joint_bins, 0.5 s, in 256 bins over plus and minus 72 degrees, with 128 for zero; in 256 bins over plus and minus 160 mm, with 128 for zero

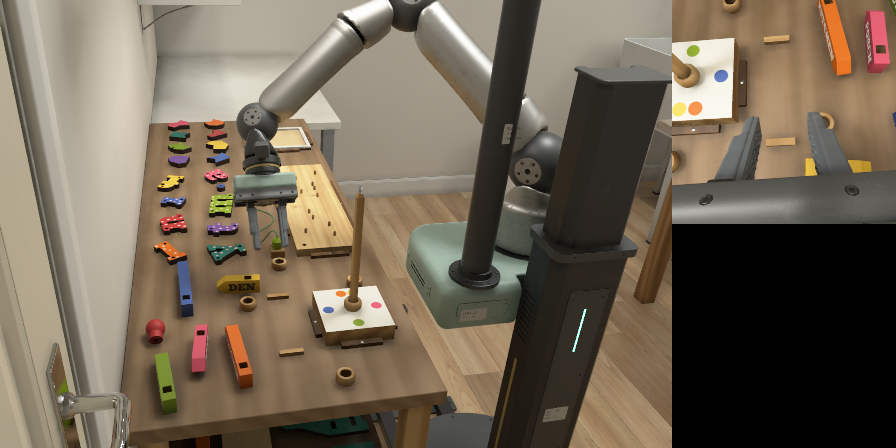R joints -39 47 48 102 9 53 71, 46 494 117, -66 -3 -75, -3 100 -1, 38. Torso joints 477. Base. Camera -915 607 679, 86 -21 -48, -21 -98 4

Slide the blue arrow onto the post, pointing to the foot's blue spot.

107 146 116 80 119 150 134 88 128 128 128 128
